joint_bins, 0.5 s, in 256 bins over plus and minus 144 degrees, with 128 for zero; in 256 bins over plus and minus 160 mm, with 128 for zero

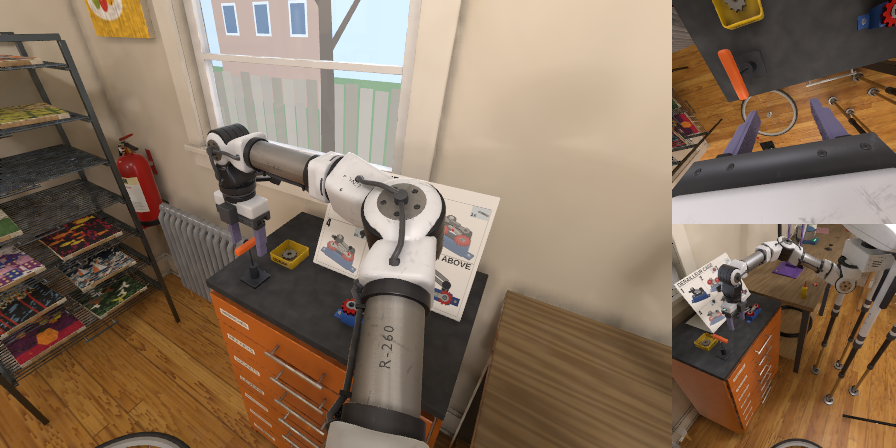R joints 29 112 -95 76 -68 90 88, 827 103 186, 1 1 -100, -68 -74 -2, 70. Torso joints 687. Base. Head -8 33. Camera 258 -12 594, 83 -12 -55, -14 -99 0

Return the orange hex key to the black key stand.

129 127 130 130 127 129 129 163 128 128 128 128 128 128
